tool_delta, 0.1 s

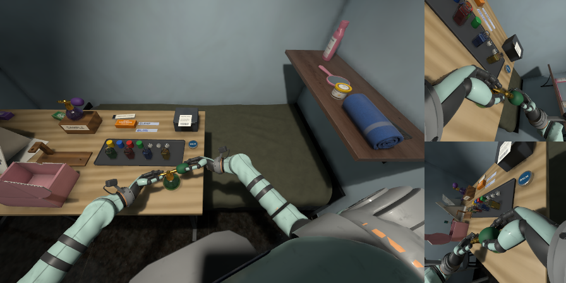R -90 560 333, -92 -6 -40, -36 57 74, 28, tips 14 16 105, 17 57 105, 4 57 105. L -175 556 293, 94 0 35, 28 -59 -76, 11, tips 13 -29 104, 20 -52 105, 5 -52 105. Base. Head -24 48. Camera 652, 2 77 64, 100 -2 0

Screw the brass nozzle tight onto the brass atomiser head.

R500500500500500500485t502527492i499482494m500491496 L501499499500500448502t500502500i500500500m500499500 B500500500 E501500
